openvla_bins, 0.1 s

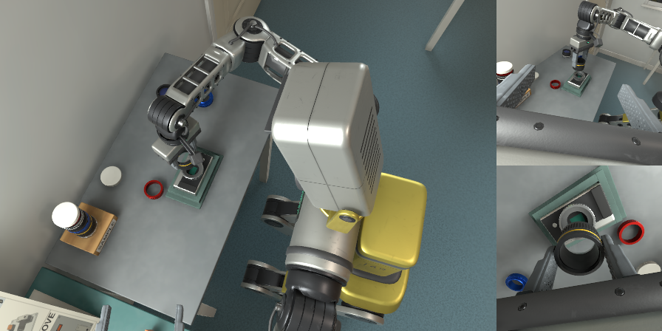R -162 -26 976, 1 38 93, -61 73 -29, 56. L -176 248 645, -2 -82 57, 100 2 5, 110. Base. Camera 1737, -1 -38 -92

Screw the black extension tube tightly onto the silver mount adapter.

131 131 131 128 128 128 107 128 128 128 128 128 128 255 128 128 128
